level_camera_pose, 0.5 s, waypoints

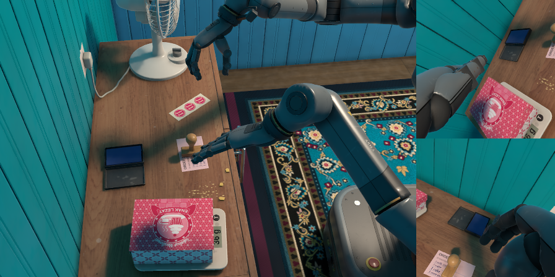R 1 768 958, 8 95 -31, -99 4 -14, 55, tips 17 11 124, 27 82 125, 6 82 125, -16 82 121. L 67 777 638, -7 97 -22, 95 0 -30, 25, tips 59 -103 74, 33 -140 100, 6 -150 106, -22 -144 97. Camera 1616, -1 73 68, 100 1 0
R500692490508595469401504486055t500500500i500500500m500500500r500500500 L517694409493597478595500470025t500500500i500500500m500500500r500500500

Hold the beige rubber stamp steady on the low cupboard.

R490714483516583446403502475052t500501500i500499500m500499500 L506717427482591463585496448025i501497496m500497496
